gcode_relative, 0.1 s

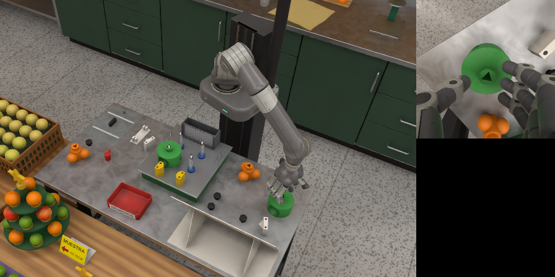R 243 513 117, 0 -1 -100, 96 -28 0, 48, tips 0 -36 176, 30 34 178, 0 35 178, -30 34 178. Base. Camera 1304 1009 1572, -52 -46 -72, -69 72 4

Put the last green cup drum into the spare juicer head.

G91 G1 X0.0 Y0.0 Z0.0 A0.0 B0.0 C0.0 S48.2
